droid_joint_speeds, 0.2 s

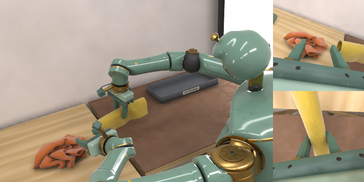R joints 110 8 -94 57 -125 107 -60, 653 -73 965, 16 -6 -99, 95 -27 17, 38. L joints 100 47 -104 115 14 -63 -65, 653 145 986, 95 -25 -21, -26 -97 0, 63. Torso joints 238. Base. Camera -57 831 1653, 50 -73 -46, -85 -52 -10

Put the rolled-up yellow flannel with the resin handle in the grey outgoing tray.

[0.00, 0.00, 0.00, 0.00, 0.00, 0.00, 0.00, 0.74, 0.00, 0.00, 0.00, 0.00, 0.00, 0.00, 0.00, 0.42, 0.000, 0.000, 0.000, 0.07]
